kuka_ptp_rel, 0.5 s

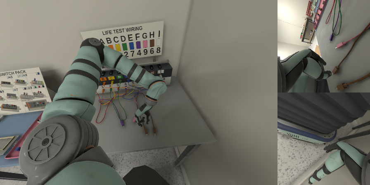R joints -16 13 -16 53 35 -22 -63, 57 -299 383, -21 -43 -88, 50 72 -47, 81, tips 13 -10 103, 18 89 104, 3 90 105. L joints 108 69 -116 119 -77 95 -15, 305 223 906, -19 -34 -92, 87 -49 0, 12, tips 12 -22 104, 12 -57 105, 5 -36 62. Torso joints 219. Base. Head 41 37. Camera 138 57 1347, 51 52 -68, 65 -76 -10

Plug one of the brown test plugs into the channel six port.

R: PTP_REL {A1 -0.13, A2 0.01, A3 0.08, A4 0.30, A5 -0.08, A6 -0.15, A7 0.09}
L: PTP_REL {A1 -0.03, A2 -2.92, A3 -1.38, A4 -0.14, A5 -0.22, A6 -2.18, A7 0.00}
L: GRIP(11.8)
